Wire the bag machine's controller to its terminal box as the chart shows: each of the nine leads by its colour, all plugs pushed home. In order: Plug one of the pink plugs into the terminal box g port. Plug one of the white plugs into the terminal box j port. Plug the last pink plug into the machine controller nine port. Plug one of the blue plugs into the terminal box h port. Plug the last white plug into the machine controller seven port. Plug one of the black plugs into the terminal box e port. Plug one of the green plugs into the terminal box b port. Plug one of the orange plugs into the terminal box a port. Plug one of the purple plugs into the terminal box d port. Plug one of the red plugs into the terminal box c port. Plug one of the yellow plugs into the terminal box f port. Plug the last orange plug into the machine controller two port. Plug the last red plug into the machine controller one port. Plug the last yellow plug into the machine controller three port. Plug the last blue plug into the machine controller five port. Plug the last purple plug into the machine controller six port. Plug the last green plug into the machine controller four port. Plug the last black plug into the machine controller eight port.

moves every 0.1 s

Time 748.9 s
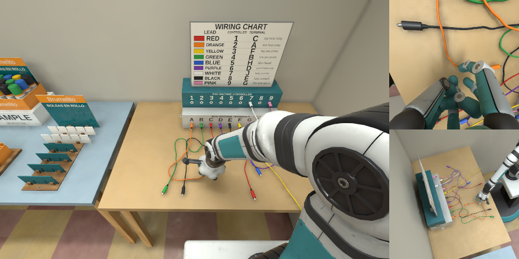C545 R514669354494596526586492551027t500524606i527491647m517523647r505490626l523509579e541534272 E500545

R505500542504506501500
R505502537504506501500
R505502529504505500500
R504500518503504500500
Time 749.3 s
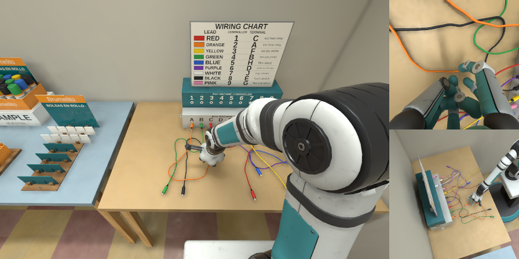C545 R516670370495595531590490543027t500524607i527491647m517523647r505490626l523509579e539537282 E500545

R502499507
hold
hold
R506499501500507500500
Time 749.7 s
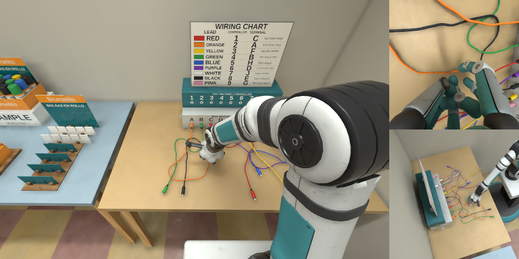C545 R517670372496594532591490541027t500524607i527491647m517523647r505490626l523509579e539537284 E500545

R511499504500514500500
R515500506500519500500
R516500506500521500500
R514499506500519500500
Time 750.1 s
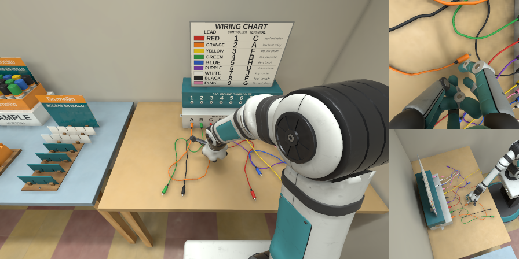C545 R522670374504595532598490516027t500524607i527491647m517524647r505490626l523509579e538538286 E500545

R511498505501515500500
R507499502501508500500
hold
R501499499500500500500
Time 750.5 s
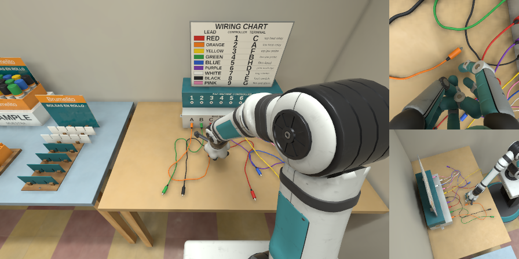C545 R525670376509594532599490502027t500524607i527491647m517524647r505490626l523509579e538538287 E500545

hold
hold
R495502498500494500500
R488506497501488500500
R484508496501486500500
